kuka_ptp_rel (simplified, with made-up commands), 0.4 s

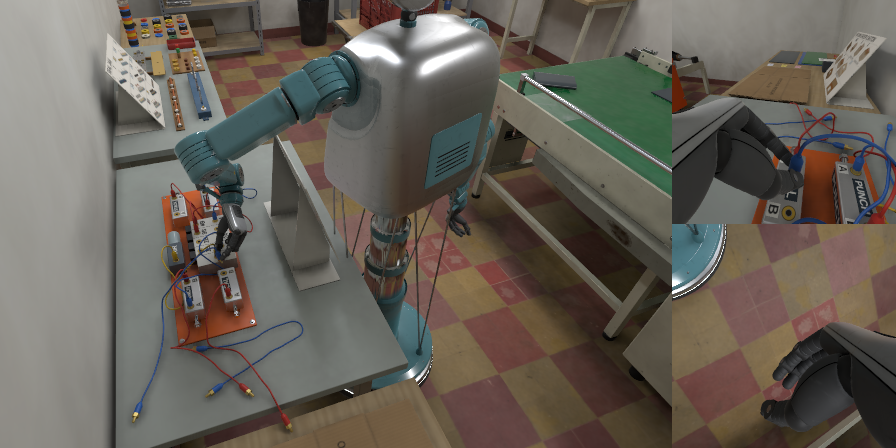R joints -14 15 -2 32 0 -23 1, -22 -415 603, -68 -22 -70, 73 -11 -67, 25, tips 15 27 124, 21 67 125, 4 67 126. L joints 37 65 -86 97 -112 106 66, 142 499 929, -18 67 -72, 98 19 -7, 2, tips 14 -33 125, 16 -57 126, 7 -45 64. Torso joints 470. Base. Camera -698 800 1795, 57 -48 -67, -63 -78 2

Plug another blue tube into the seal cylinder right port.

R: GRIP(25.3)
L: PTP_REL {A1 -1.12, A2 -4.82, A3 0.27, A4 -8.28, A5 1.64, A6 -0.38, A7 2.31}
L: GRIP(0.0)
L: SET_index({index_x -0.5, index_y -0.9, index_z 0.5})
